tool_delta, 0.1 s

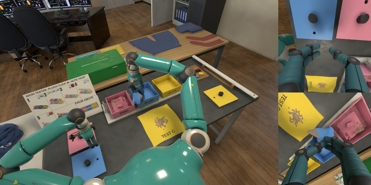R -71 637 651, 0 100 -1, -97 0 26, 0, tips 0 -4 142, 12 5 144, -12 6 145. L -314 719 353, 1 100 0, -43 1 90, 22, tips 0 20 145, 12 -19 146, -12 -19 147. Base. Camera 850, -6 71 70, 100 9 0

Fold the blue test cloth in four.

R534501502500500514500t500526481i500477486m500477486 L500500500t500500500i500500500m500500500 B500500500
